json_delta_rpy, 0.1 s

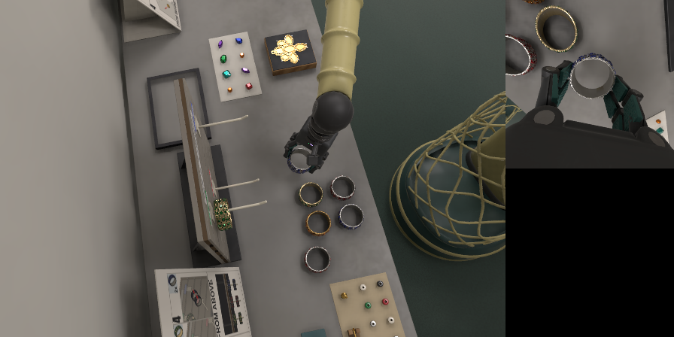R 751 -226 76, 21 -3 -98, 55 -82 15, 67. Base. Camera 994 88 1063, -10 -32 -94, -91 41 -4

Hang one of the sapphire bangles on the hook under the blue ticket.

{"arm": {"position": {"x": 1.8, "y": -2.2, "z": 12.3}, "rotation": {"roll": -0.7, "pitch": -3.8, "yaw": -0.4}, "grip": 0.55}}
